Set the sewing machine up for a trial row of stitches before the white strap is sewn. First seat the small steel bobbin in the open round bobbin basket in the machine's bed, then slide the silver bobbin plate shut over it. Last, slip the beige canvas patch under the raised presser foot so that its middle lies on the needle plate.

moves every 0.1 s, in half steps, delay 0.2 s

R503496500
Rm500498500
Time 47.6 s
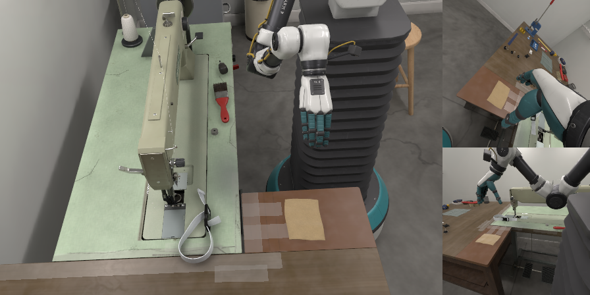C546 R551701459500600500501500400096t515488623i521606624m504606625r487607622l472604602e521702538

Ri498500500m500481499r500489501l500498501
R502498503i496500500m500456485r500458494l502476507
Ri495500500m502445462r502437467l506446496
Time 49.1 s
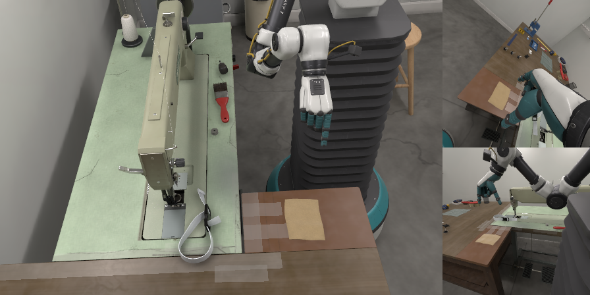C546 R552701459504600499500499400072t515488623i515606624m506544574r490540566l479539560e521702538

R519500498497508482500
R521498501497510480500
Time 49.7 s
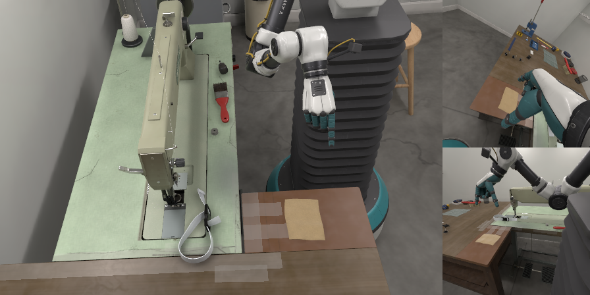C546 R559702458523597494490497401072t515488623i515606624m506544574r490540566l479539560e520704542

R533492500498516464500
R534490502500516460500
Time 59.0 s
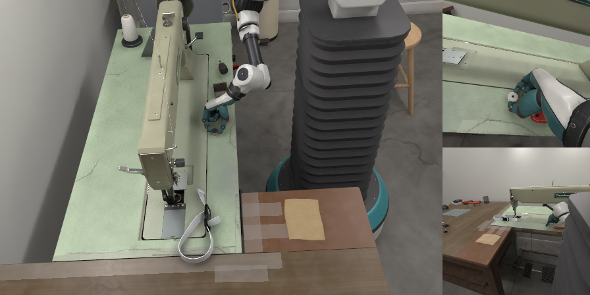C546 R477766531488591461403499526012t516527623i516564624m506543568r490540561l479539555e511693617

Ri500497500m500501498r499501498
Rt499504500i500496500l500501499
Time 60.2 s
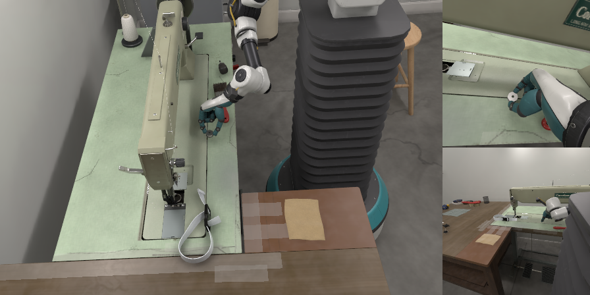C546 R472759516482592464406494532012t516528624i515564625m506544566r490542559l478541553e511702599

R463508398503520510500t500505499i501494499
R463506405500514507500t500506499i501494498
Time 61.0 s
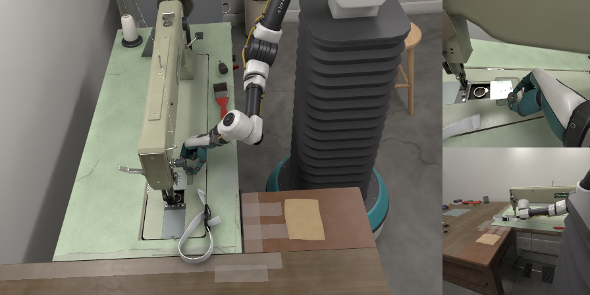C546 R457762478470591470413487547011t516528625i516563625m507544566r490542558l478541553e520708553

R470506430
R474512449498502497500
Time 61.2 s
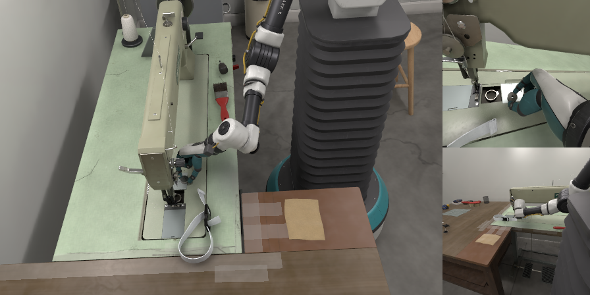C546 R453763471470591471413487548011t516528625i516563625m507544565r490543558l478541552e521704542

R483514471498500497500
hold
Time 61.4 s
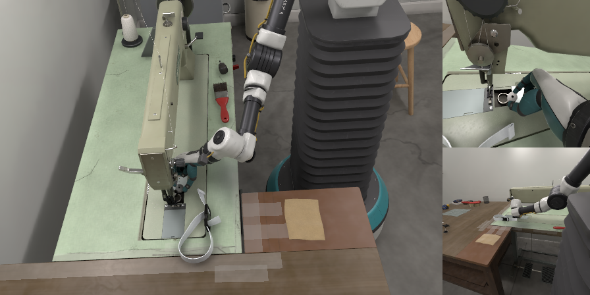C546 R450764464470591470414488549011t516528625i516563625m507544565r490543558l478541552e522699532

hold
Rt501505499i500495499
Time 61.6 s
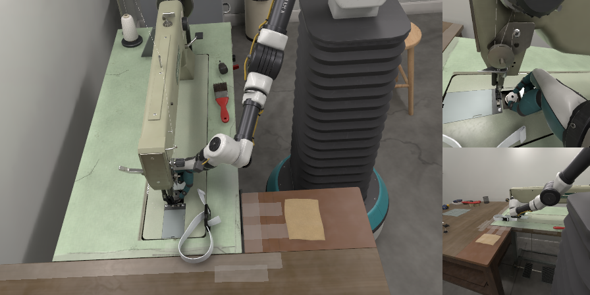C546 R448766461471591470414489549011t516528625i516563625m507544565r490543558l478541552e522696528

Rm500500501r500499501l501499501
Rm500500502r500499502l501499502
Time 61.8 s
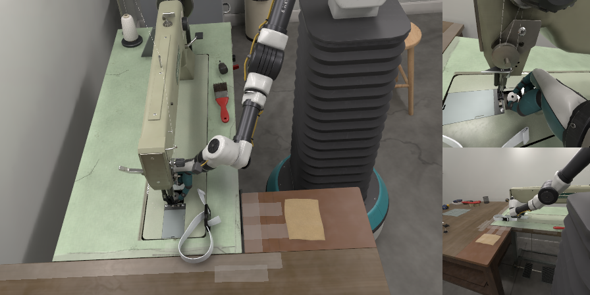C546 R448766461471591469414489549011t516528625i516563625m507544565r490543558l478541552e522697529

Rt501504499
R501494504
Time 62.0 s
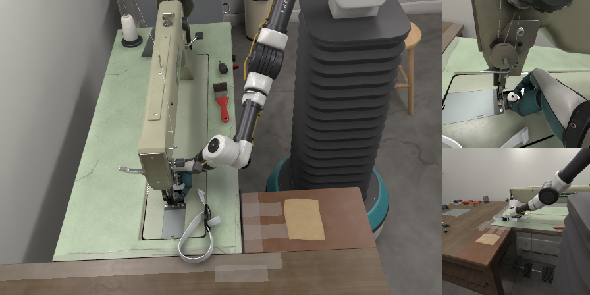C546 R448766461471591469414489549011t516528625i515563626m507544566r490542558l479541553e522697529

R502494506
hold
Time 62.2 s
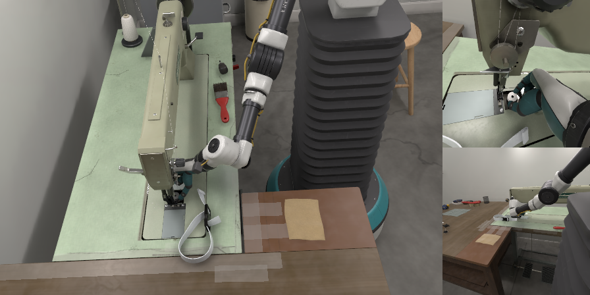C546 R448766461471591469413489549011t516528625i515563626m507544567r490542560l479540554e522697529

R502494503
hold
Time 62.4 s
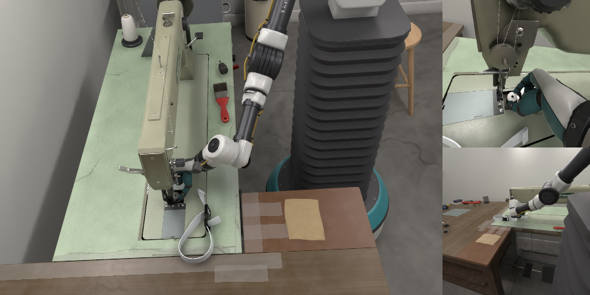C546 R448766461471591469414489549011t517527625i515563626m507544567r490542560l479540554e522697530

hold
R502500503
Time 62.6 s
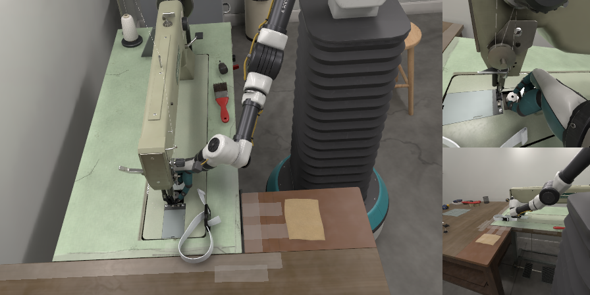C546 R448766461471591469414489549011t517527625i515563626m507544567r490542560l479540554e522697530

R504504505
R504508505
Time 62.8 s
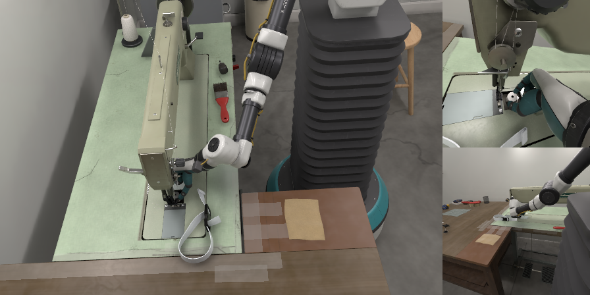C546 R448766462471591469414489549011t517527625i515563626m507544567r490542560l479540554e522697529

R504508505
hold
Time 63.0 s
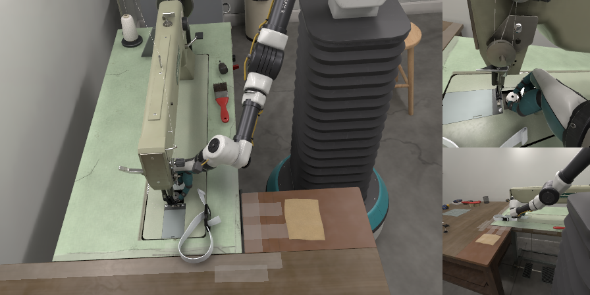C546 R449767462471591469414489549011t517527625i515563626m507544567r490542560l479540554e522697529

Rt499505499m500500501r500500501l500500501
hold
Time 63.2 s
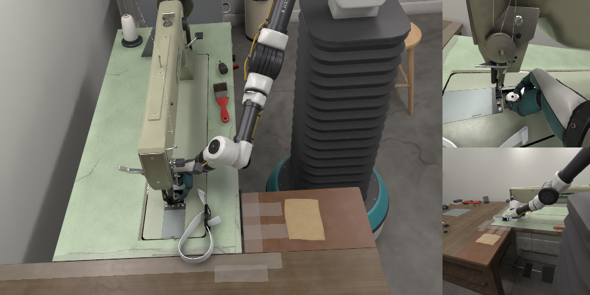C546 R449768462471591469414489549011t517528625i515563626m507544567r490542560l479540554e522697528

hold
Rt499502499i500497499
Rt500499500i500499500m500500499r500500499l500500499
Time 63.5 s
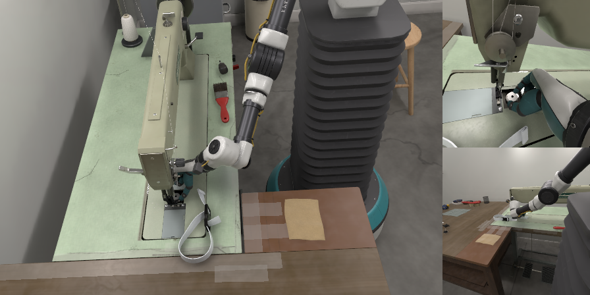C546 R449768462471591469414489549011t517528625i515563626m507544568r490542561l479540555e522697528

Rt500498500i500502500
Rt500495500i500504500
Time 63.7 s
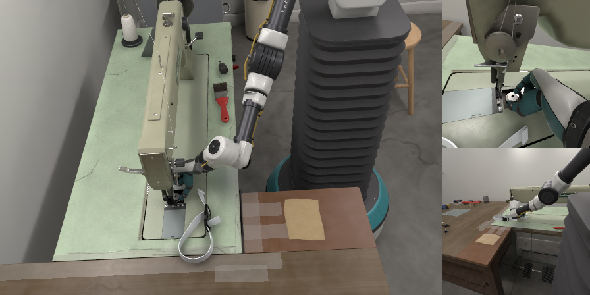C546 R449768462471591469414489549011t517528624i515564626m507544568r490542560l478540555e522697528

hold
hold
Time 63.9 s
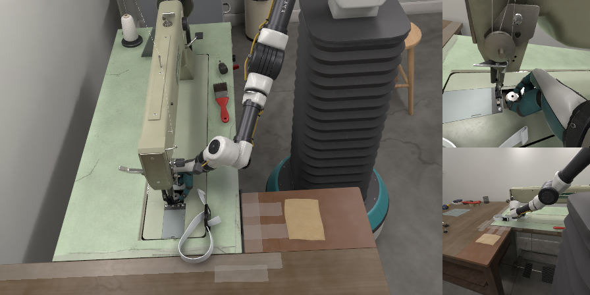C546 R449768462471591469414489549013t518527624i515566626m507544567r490542560l478540554e522697529

R503496500t499495501
Rt499495501
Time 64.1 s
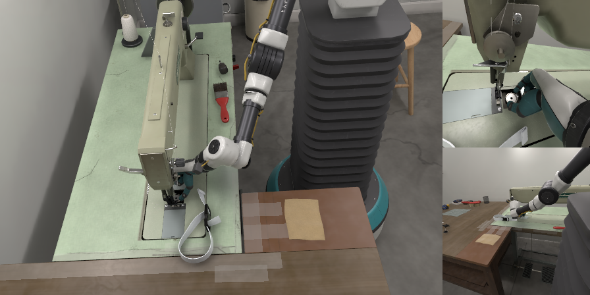C546 R448768462471591469414489549014t518527624i515567626m507544567r490542560l478540554e522697529

R504488502t499494501
R505472504t498494501
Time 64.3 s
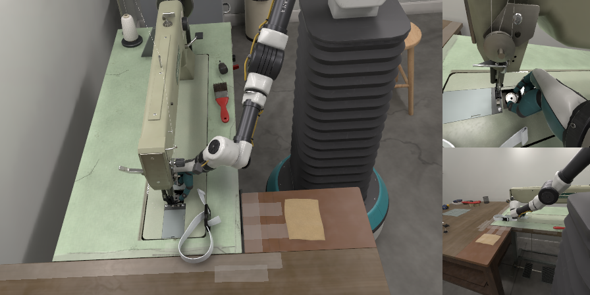C546 R448768462471591469414489549015t518526624i515568626m507544567r490542560l478540554e522696528

R506466505t498493501
R505474504t498496500i500502500m500500501r500500501l500500501
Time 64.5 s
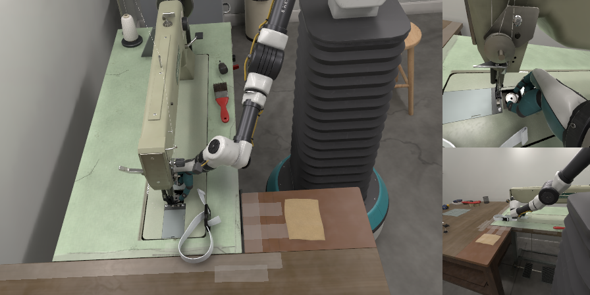C546 R449767462471591469414489549017t518524625i515568626m507544567r490542560l478540554e522698530

Rt499503500i500501500m500500502r500499503l501499502
Rt499505499r500498503l501499503
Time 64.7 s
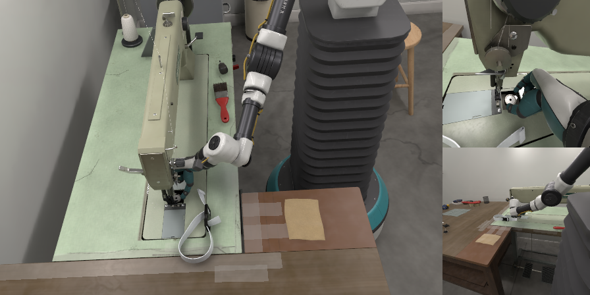C546 R449764462471591469413489549021t517520625i515568626m507544567r490542560l478540554e521699533

Rm500500502r500498503l501499503
Rm500500502r500500502l500500502
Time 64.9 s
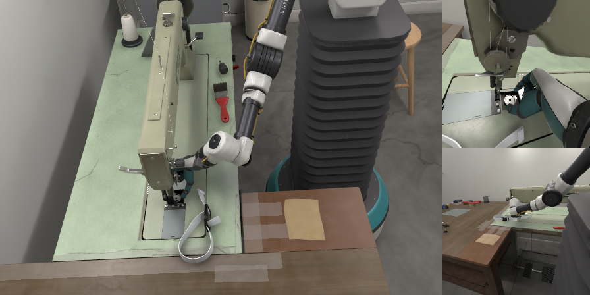C546 R449764462471591469413489549019t516523625i515569626m507544568r490540562l479539556e521699533

Rr500500502l500500502
R501494522500500503500m499500502
R501494557498500507500m499500502r500500502
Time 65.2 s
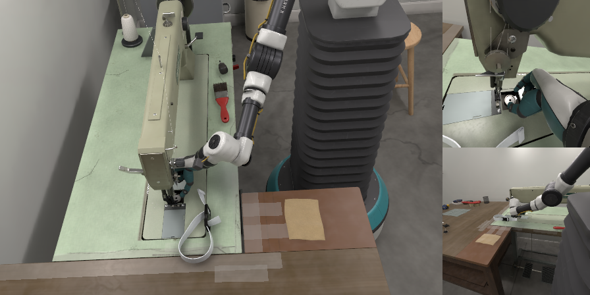C546 R449764462471591469413489549017t516525624i515569626m507544570r490540564l479539558e521699532

R499494588497500510500t499500500m500500502l500500501
R498494600496500511500m500500502
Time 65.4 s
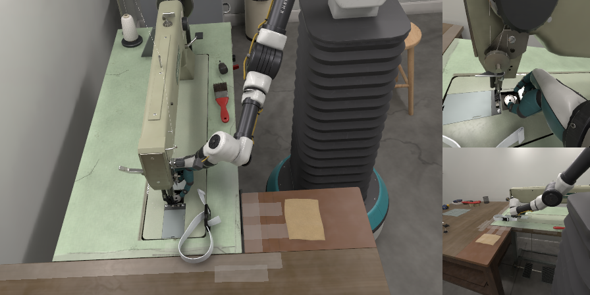C546 R449764464470590469414488549017t516525624i515569626m506544571r490540565l479539559e520702539

R497494598496500511500m500500502
R497496595498498511500m500500502
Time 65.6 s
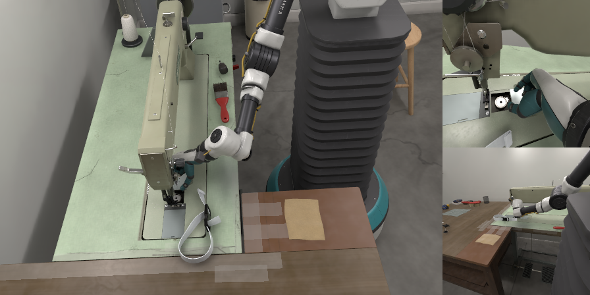C546 R449764473467589468414486549016t515525624i515569626m506544572r490540566l479539559e518706551

R498502577499500508500
R499514546499500506500
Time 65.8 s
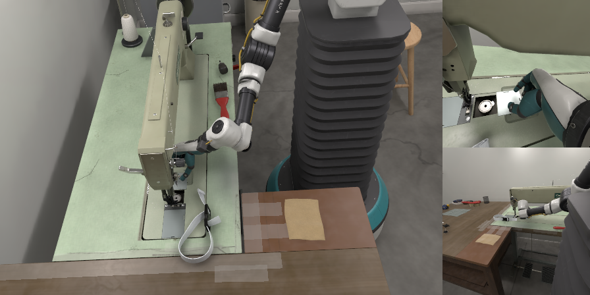C546 R448763483464587467415484549016t515525624i515569626m506544573r490540566l479539560e515708562

R500518507
R503512478498500501500
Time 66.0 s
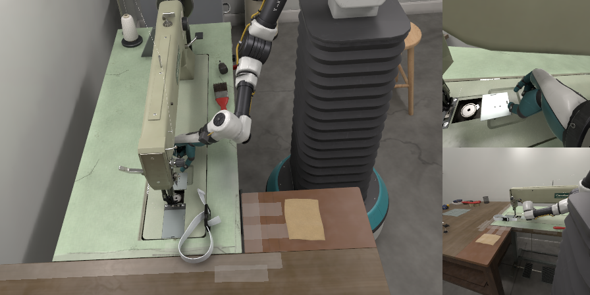C546 R448764490462586467415482549016t515525624i515569626m506544574r490540566l479539560e514708567

R503502458497502502500
R504498452497502502500
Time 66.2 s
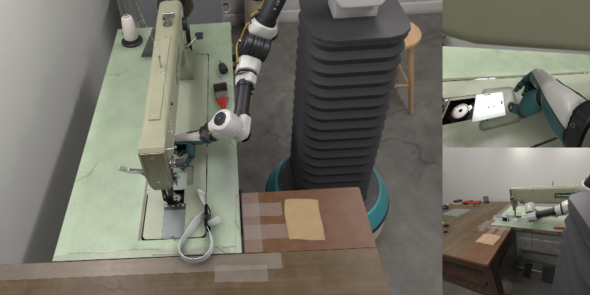C546 R447766490461586466415481549016t515525624i515569626m506544574r490540566l479539560e515708565

R504498452497502502500
R504498452497502502500
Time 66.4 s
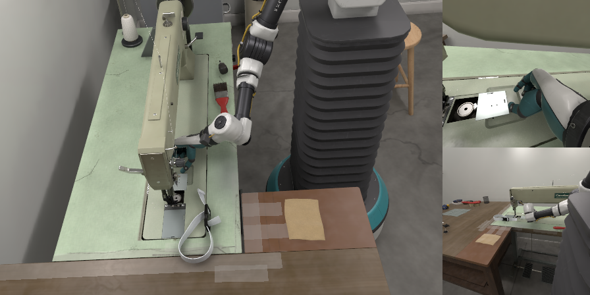C546 R447766486460585466416481550015t514526624i515569626m506544574r490540566l479539560e517708560

R503498458497502502500t502498501
R503498468
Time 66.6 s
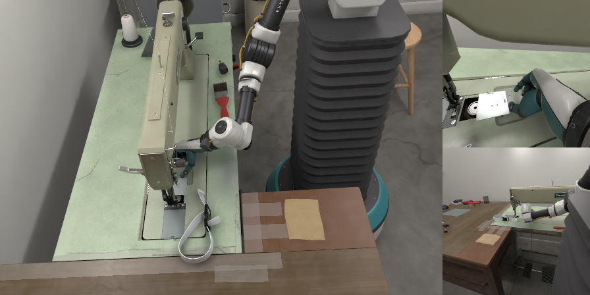C546 R448766481460585465416481551015t514526624i515569626m506544574r490540566l479539560e519708555

R503498480
R501496492498500501500
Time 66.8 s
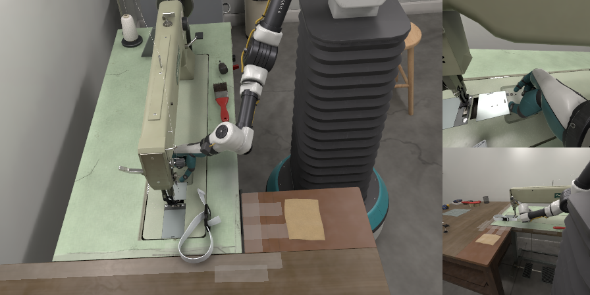C546 R448766477459584465416481551015t514527624i515569626m506544574r490540566l479539560e520707551

Rt501497501
hold
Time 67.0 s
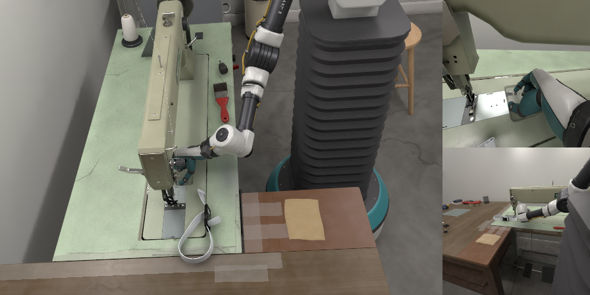C546 R448766476459584464416481552014t515527624i515569626m506544574r490540566l479539560e520707549

hold
Rt501497500
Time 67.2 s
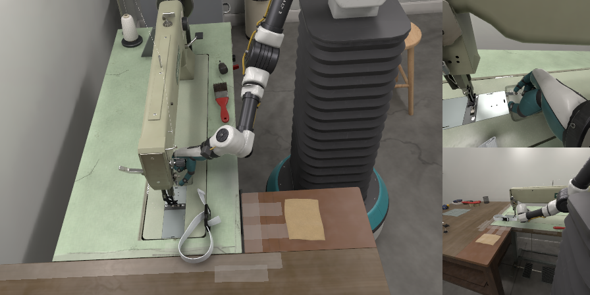C546 R448766476459584464416481552015t515526624i515569626m506544574r490540566l479539560e520707549

Rt501496500
R516486501500496500500
R534470502502490499500
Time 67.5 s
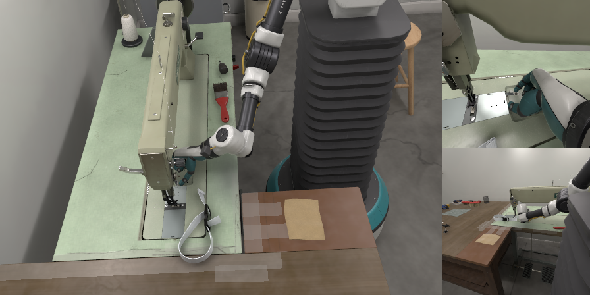C546 R448766476459584464416481552015t515526624i515569626m506544574r490540566l479539560e520707549

R554466499502478496500
R568476494502468496500t500501500
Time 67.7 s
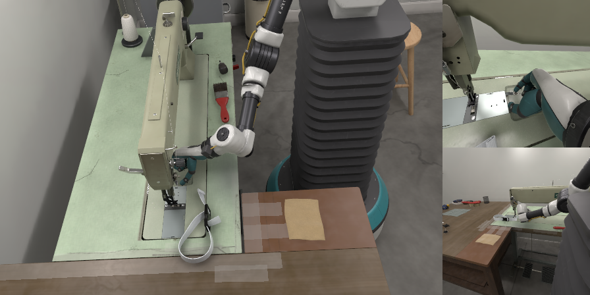C546 R450764476460584463415481549018t516523625i515569626m506544574r490540566l479539560e520708553

R576486488501462494500t499502500
R578490484502462493500t499500500i500502500
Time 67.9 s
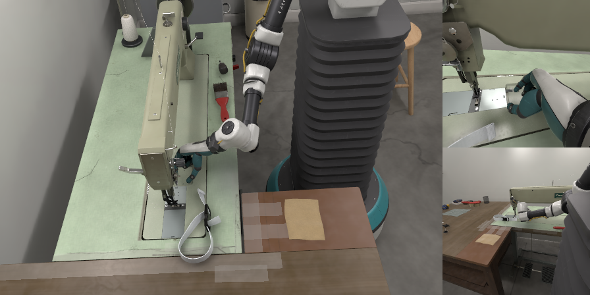C546 R457762475465585460410482540018t516523625i515569626m506544574r490540566l479539560e521710559

R578490481502460493500t500492500i500508500
R577492479502460493500t500492500
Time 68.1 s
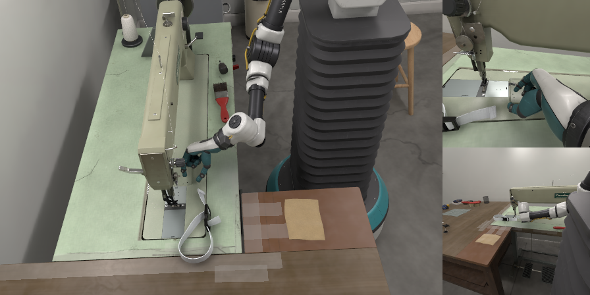C546 R465761473472586457405484528018t515524625i515569626m506544574r490540566l479539560e522711564

R582494475502460493500
R584492471501460494500
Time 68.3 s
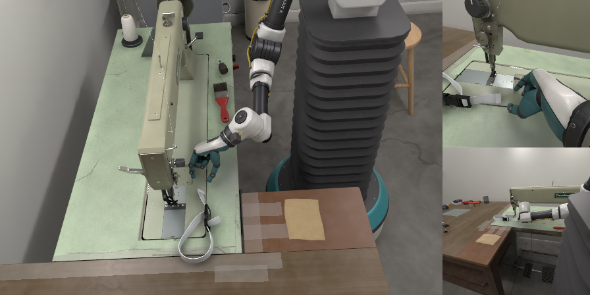C546 R472760471480587454402486515026t515518625i515575626m506544574r490540566l479539560e524712567

R589494468501460494500
R587496466502460493500
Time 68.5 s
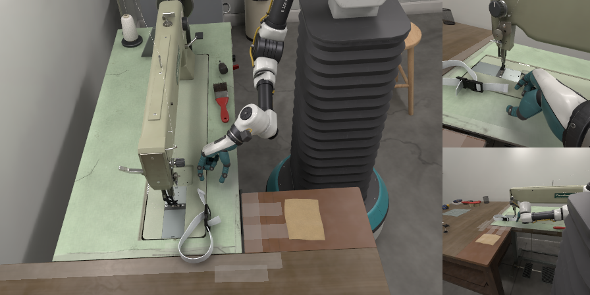C546 R481760468488587453401488502029t515516625i515577626m506544574r490540566l479539560e527713569

R588496463502460493500
R588494463501460494500
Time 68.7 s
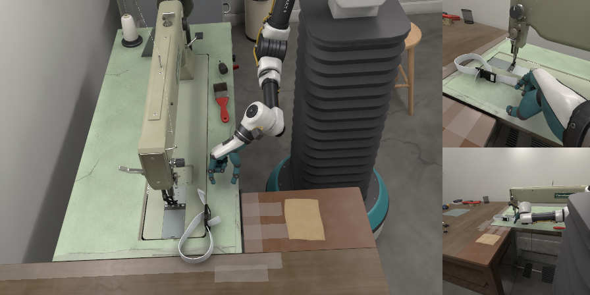C546 R489760465497588452401490488029t515516625i515577626m506544574r490540566l479539560e530714570

R588496463501460494500
R588496463502460493500
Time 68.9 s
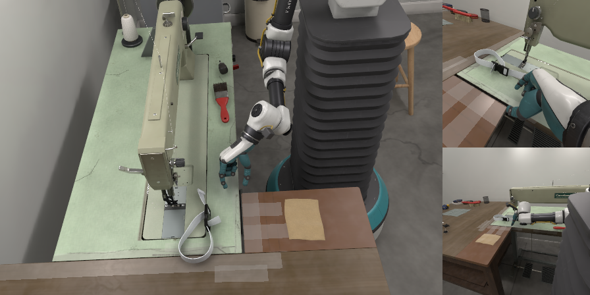C546 R498760462505588453404492475029t515516625i515577626m506544574r490540566l479539560e534715570

R587496462502460493500
R587496462502460493500
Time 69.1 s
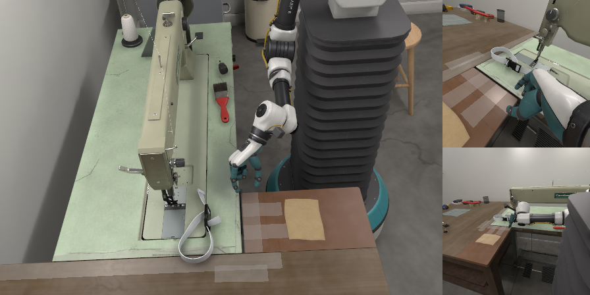C546 R507760458513588455408494462029t515516625i515577626m506544574r490540566l479539560e537716569

R588496463501460494500
R589496462501458494500
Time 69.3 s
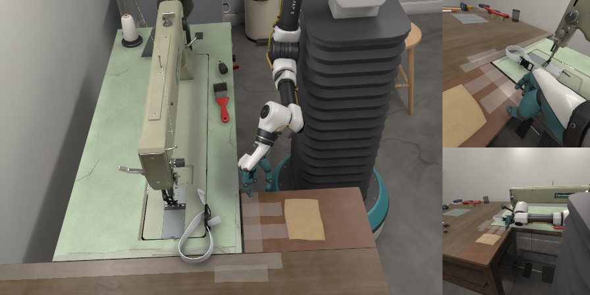C546 R516760455520588458413496450029t515516625i515577626m506544574r490540566l479539560e541716567

R589496462502460493500
R587496462502460493500
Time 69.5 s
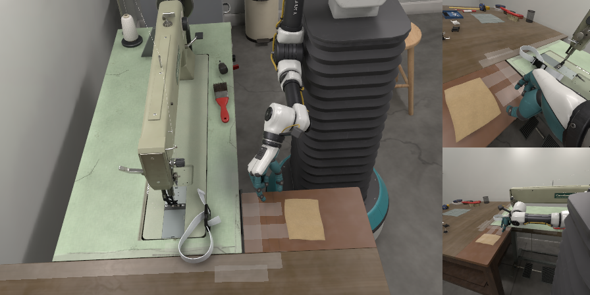C546 R525759451527588461421498439029t515516625i515577626m506544574r490540566l479539560e544716565

R564496472502470496500
R533496487
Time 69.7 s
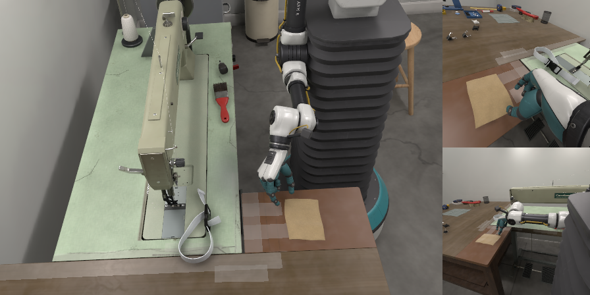C546 R533759447534588466430500429029t515516625i515577626m506544574r490540566l479539560e548716561

R509496498
hold
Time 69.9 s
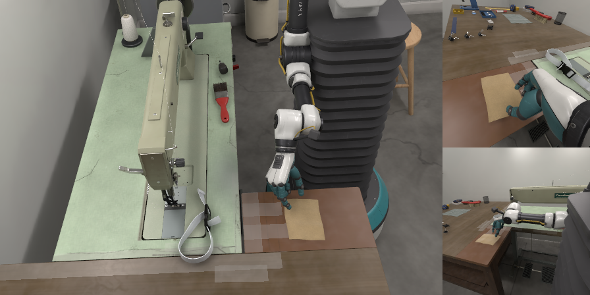C546 R537759446537588469435501424029t515516625i515577626m506544574r490540566l479539560e549715559

hold
hold
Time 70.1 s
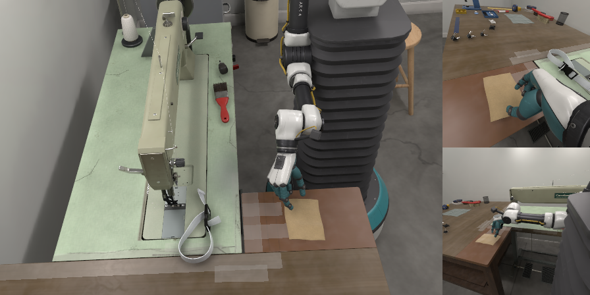C546 R537759446537588469435501424029t515516625i515577626m506544574r490540566l479539560e549715559

hold
R502500499
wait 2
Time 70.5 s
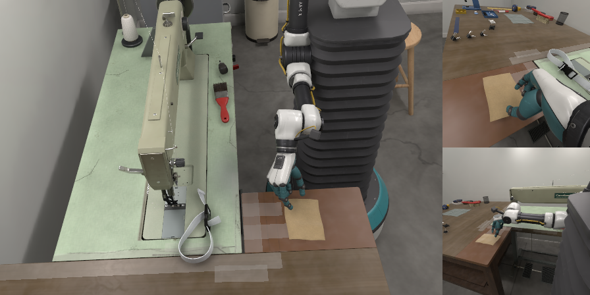C546 R537759446537588469435501424029t515516625i515577626m506544574r490540566l479539560e549715559

hold
R500516500
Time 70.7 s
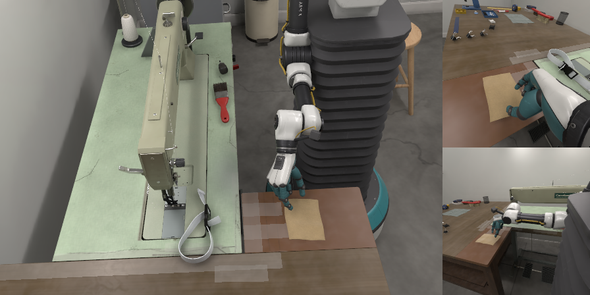C546 R537760446537588469435501424029t515516625i515577626m506544574r490540566l479539560e549715559

R500534500
R500542500
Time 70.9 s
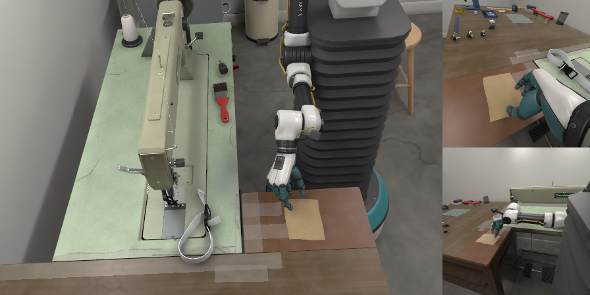C546 R537760446537588469435501424029t515516625i515577626m506544574r490540566l479539560e549715559

R503534500
R503520500
